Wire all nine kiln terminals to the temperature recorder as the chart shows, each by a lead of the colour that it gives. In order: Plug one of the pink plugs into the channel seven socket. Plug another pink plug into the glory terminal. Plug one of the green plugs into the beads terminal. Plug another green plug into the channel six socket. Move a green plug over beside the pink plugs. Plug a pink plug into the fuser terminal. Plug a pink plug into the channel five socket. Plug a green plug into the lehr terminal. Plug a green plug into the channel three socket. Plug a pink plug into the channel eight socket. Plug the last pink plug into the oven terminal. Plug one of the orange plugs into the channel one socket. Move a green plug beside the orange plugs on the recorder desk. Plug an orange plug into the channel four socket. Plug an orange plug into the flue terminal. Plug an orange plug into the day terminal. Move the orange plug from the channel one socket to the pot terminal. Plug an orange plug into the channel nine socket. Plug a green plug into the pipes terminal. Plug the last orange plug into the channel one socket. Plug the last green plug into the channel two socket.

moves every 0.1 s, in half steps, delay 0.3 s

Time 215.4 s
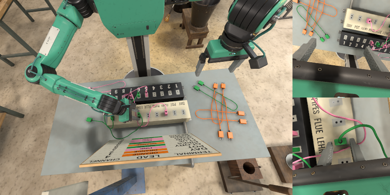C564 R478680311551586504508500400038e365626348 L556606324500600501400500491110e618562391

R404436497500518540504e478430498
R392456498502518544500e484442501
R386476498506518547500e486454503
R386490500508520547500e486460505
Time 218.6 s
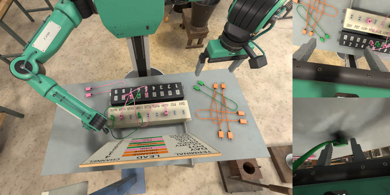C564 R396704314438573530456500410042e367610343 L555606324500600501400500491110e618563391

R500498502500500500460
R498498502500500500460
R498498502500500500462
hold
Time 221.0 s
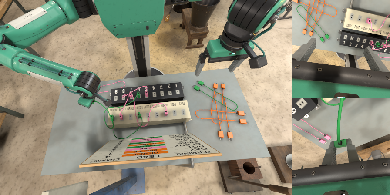C564 R424651322465593510470499405024e356585348 L555605324500600501400500491110e618563391

R619460539493488467500e544492476
R621468539495486467500e549492474
R627474542495486465500
R629480542495488465500
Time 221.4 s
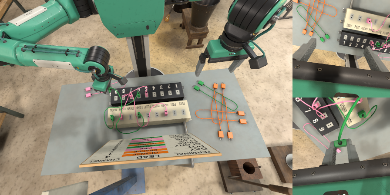C564 R450639330487599502479499402024e363581344 L555606324500600501400500491110e618562391

R629492544497488466500
R625506543497488468500
R621526543497488468500e570538476
R613550540499488468500 Le498498498
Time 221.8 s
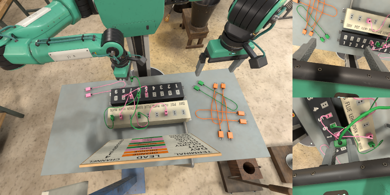C564 R477634339511599498489499401024e376580338 L556606324500600501400500491110e618562391

R591578532501488470500
R568598524499490472500
R545616516500490474500
R529622511500492476500
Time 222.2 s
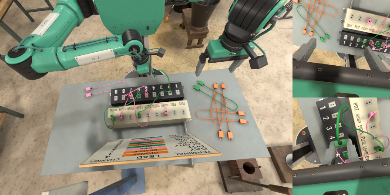C564 R503642348534594499498499400024e391588332 L556605324500600501400500491110e618563391

R515618507500494480500
R507606507499494484500
R504588504499496490500
R500566504500498496500e497538512
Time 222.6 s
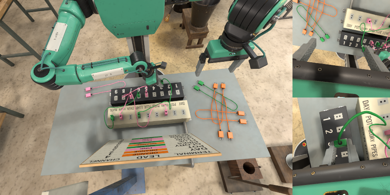C564 R513667351550586502505500400024e394610333 L555606324500600501400500491110e618562391

R498536502500500498500
R498512502
hold
R498498502
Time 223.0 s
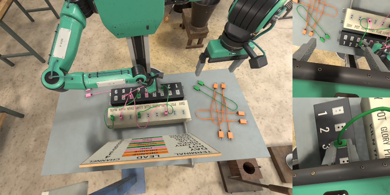C564 R514684352556583504508500400024e391624337 L556606324500600501400500491110e618562391

hold
R502506500500500496500
R504514500501500492500
R500512500
R498508502
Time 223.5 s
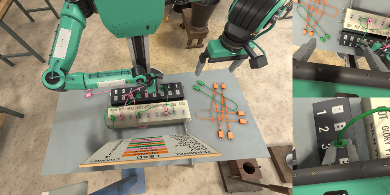C564 R514685352556583504507499400024e391625337 L556606324500600501400500491110e618562391

R498508502
R498512502
R498516502
R498520502
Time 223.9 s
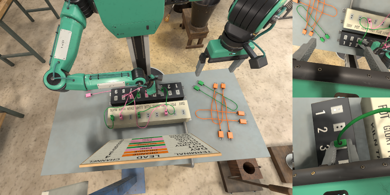C564 R514688351559581504507499400024e390628339 L556606324500600501400500491110e618562391

R498524502
R498524502
R498524502
R496514502
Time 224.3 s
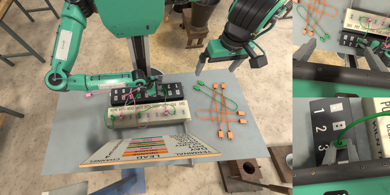C564 R515690351559580504507499400024e390630339 L556606324500600501400500491110e618562391

R496506502
R498498502
R498496502
hold
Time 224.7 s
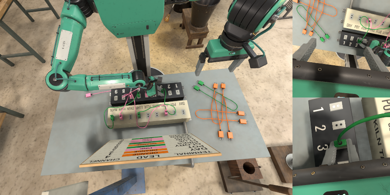C564 R515692351560580504507499400024e390631340 L555606324500600501400500491110e618562391

hold
hold
R496496502500500500514
hold
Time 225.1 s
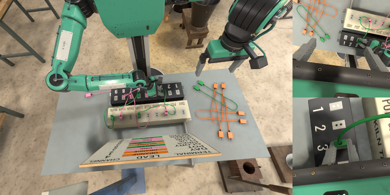C564 R515692351559581504507500400024e391630339 L556606324500600501400500491110e618562391

hold
hold
R496494502
R486474501
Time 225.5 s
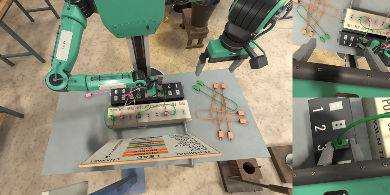C564 R514691351559581504507500400038e390630339 L556606324500600501400500491110e618562391

R470452499500500504500
R448432501499498516500e473430484
R427422503498496526500e474404480
R409428508499496534500
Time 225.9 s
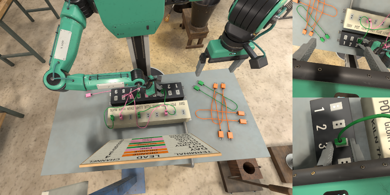C564 R512688351559581504507500400038e389629339 L556606324500600501400500491110e618562391

R394440513498496542500
R386456514496496546500
R380472515496496548500
R378484515496496548500e480436504
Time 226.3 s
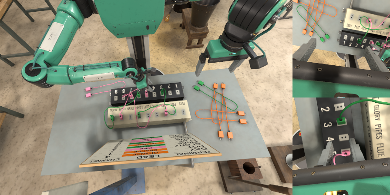C564 R495672352540592504510500400038e382611336 L556606324500600501400500491110e618562391

R378490515495496550500
R380492513494496550500
R382494513493496552500
R382498513493496552500
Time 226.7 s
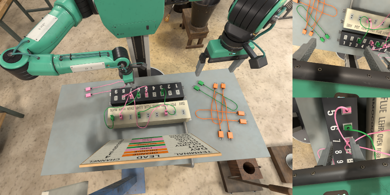C564 R472667354510599501513499401038e376595337 L556606324500600501400500491110e618562391

R384500514493494552500e502474500
R382502513494496550500e504478502
R382506513492496549500e502486500
R380514513492496549500
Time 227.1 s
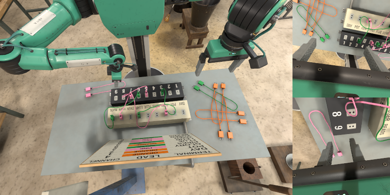C564 R443666357469595494516500401038e374587338 L556606324500600501400500491110e618562391

R384524514492496547500
R391544510490496545500
R401562505490496543500
R420574501493496537500
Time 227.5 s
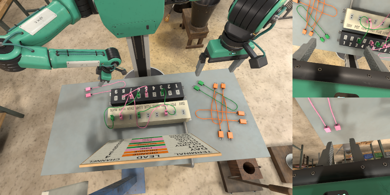C564 R417668359437577487520500402038e373584338 L556606324500600501400500491110e618562391

R438576496493496530500e529560489
R454568496496498518500
R468554497499500508500
R482530500
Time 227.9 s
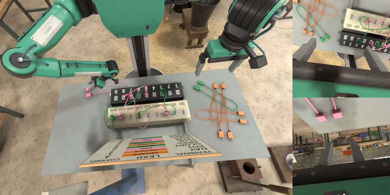C564 R397682359418554481522500403038e375595337 L555606324500600501400500491110e618562391

R494510501
hold
hold
hold
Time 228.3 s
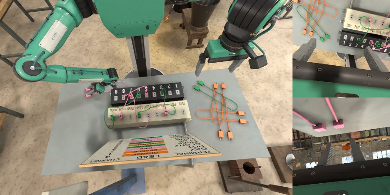C564 R392692358415549481523501403038e377603337 L555606324500600501400500491110e618562391

hold
R488516499498498500500
R476532496498498498500
R474538496
R478536498e485522509
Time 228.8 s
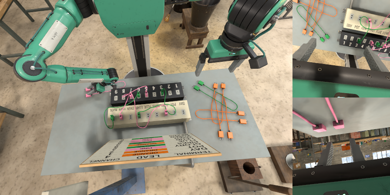C564 R392692358415549480523500403038e377603337 L555606324500600501400500491110e618562391

R484528499e487522509
R490520499e489516507
R494512501
R496506502
